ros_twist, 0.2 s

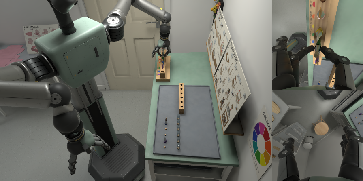R 488 -272 424, 0 0 -100, 0 100 0, 126, tips 0 -75 145, 23 74 147, 0 74 147, -23 74 147. L 48 659 168, -8 -5 -100, 78 61 -9, 15, tips 0 17 144, 23 -83 143, 0 -16 145, -23 -81 144. Base. Camera 932 -333 1114, -57 43 -70, 69 71 -12

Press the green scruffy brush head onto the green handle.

right_twist: {linear: {x: 0.000, y: 0.000, z: 0.000}, angular: {x: 0.00, y: 0.00, z: 0.00}}
right_gripper: {position: 0.126}
right_thumb: {thumb_x: 0.000, thumb_y: 0.000, thumb_z: 0.000}
right_index: {index_x: 0.000, index_y: 0.000, index_z: 0.000}
right_middle: {middle_x: 0.000, middle_y: 0.000, middle_z: 0.000}
right_ring: {ring_x: 0.000, ring_y: 0.000, ring_z: 0.000}
left_twist: {linear: {x: 0.007, y: -0.006, z: 0.137}, angular: {x: 0.00, y: 0.00, z: 0.00}}
left_gripper: {position: 0.042}
left_thumb: {thumb_x: 0.000, thumb_y: 0.049, thumb_z: 0.001}
left_index: {index_x: 0.000, index_y: -0.046, index_z: -0.033}
left_middle: {middle_x: 0.000, middle_y: -0.044, middle_z: 0.003}
left_ring: {ring_x: 0.000, ring_y: -0.054, ring_z: -0.039}
cmd_vel: {linear: {x: 0.000, y: 0.000}, angular: {z: 0.00}}
